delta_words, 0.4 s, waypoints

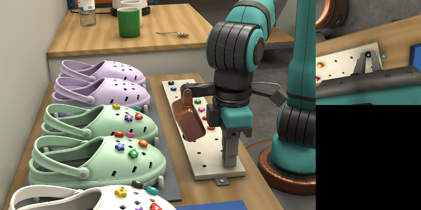R 128 422 668, 0 100 0, 9 0 -100, 16. Camera 446, -1 41 91, 100 3 0

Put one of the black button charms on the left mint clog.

R left 40 up 64 away 37 tipnear 6 cw 3 tipleft 4 close 16
